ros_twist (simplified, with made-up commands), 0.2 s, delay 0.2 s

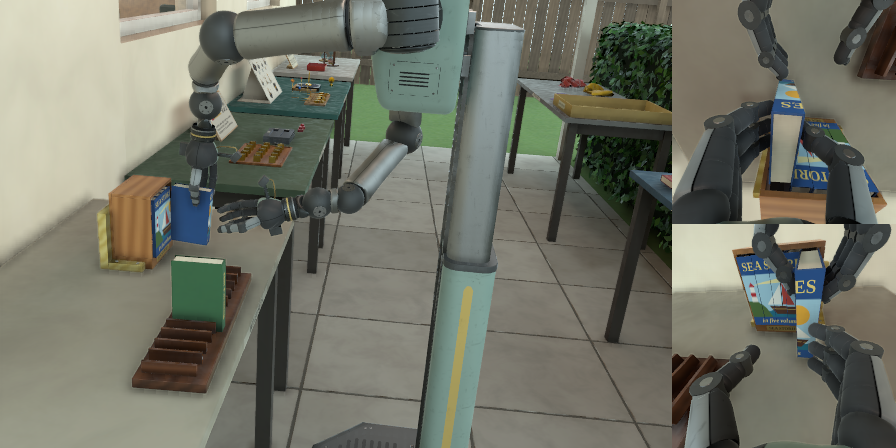R 471 -47 92, 95 20 -25, 21 -98 -1, 56, tips 0 -37 145, 23 36 147, 0 36 147, -23 36 147. L 547 -70 147, 9 -1 -100, -4 100 -2, 22, tips 0 21 145, 23 -18 146, 0 -18 146, -23 -18 147. Base. Camera 62 1460 682, 8 -93 -35, -99 -11 6

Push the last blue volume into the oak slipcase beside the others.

right_twist: {linear: {x: 0.029, y: 0.009, z: -0.006}, angular: {x: 0.00, y: 0.00, z: 0.00}}
right_gripper: {position: 0.056}
right_thumb: {thumb_x: 0.000, thumb_y: 0.000, thumb_z: 0.000}
right_index: {index_x: 0.000, index_y: 0.000, index_z: 0.000}
right_middle: {middle_x: 0.000, middle_y: 0.000, middle_z: 0.000}
right_ring: {ring_x: 0.000, ring_y: 0.000, ring_z: 0.000}
left_twist: {linear: {x: 0.043, y: 0.002, z: -0.001}, angular: {x: -0.03, y: 0.10, z: -0.01}}
left_gripper: {position: 0.007}
left_thumb: {thumb_x: 0.000, thumb_y: 0.000, thumb_z: 0.000}
left_index: {index_x: 0.000, index_y: 0.000, index_z: 0.000}
left_middle: {middle_x: 0.000, middle_y: 0.000, middle_z: 0.000}
left_ring: {ring_x: 0.000, ring_y: 0.000, ring_z: 0.000}
cmd_vel: {linear: {x: 0.000, y: 0.000}, angular: {z: 0.00}}
